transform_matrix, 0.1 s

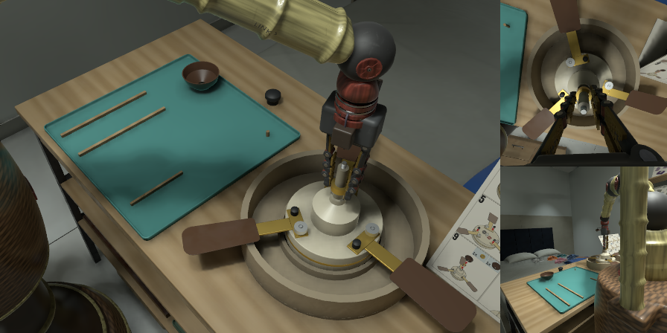R 650 -485 179, 0 0 -100, 40 -91 0, 31. Base. Camera 169 -857 868, 40 54 -74, 79 -61 -1
matrix: 0.914 0.405 0.003 0.650 0.405 -0.914 0.001 -0.485 0.003 0.000 -1.000 0.179; gripper: 0.031
base: 0.000 0.000 0.000

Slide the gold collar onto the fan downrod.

matrix: 0.914 0.405 0.005 0.650 0.405 -0.914 -0.002 -0.484 0.004 0.004 -1.000 0.160; gripper: 0.000
